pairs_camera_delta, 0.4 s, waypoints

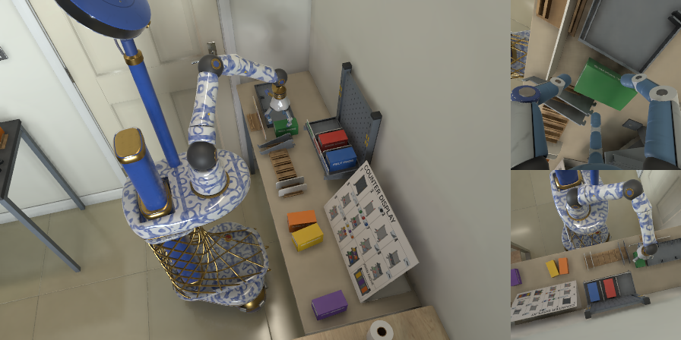R 122 -242 1855, 9 61 79, 98 -19 4, 82, tips 0 -49 147, 42 24 147, -42 24 147. Base. Camera 2217, -8 -61 -79

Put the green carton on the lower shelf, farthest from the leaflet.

position x=+4 y=+26 z=+31 grip=+1 thumb thumb_x=+0 thumb_y=+0 thumb_z=+0 index index_x=+0 index_y=+0 index_z=+0 middle middle_x=+0 middle_y=+0 middle_z=+0 | base forward=+0 left=+0 turn_left=+0.0
